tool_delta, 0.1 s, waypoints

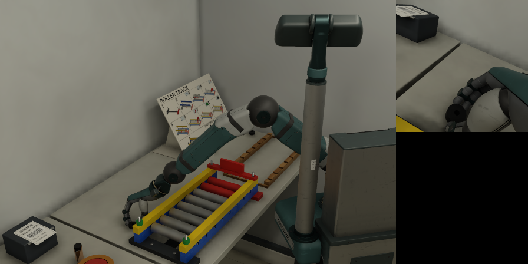R -241 937 1330, -21 92 -32, -84 -1 53, 27, tips 15 26 124, 24 68 125, 7 68 125. Base. Camera 955, -1 41 91, 100 2 0

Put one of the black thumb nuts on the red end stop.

R500499501501500500482t501517496i499492499m499494498 B500500500
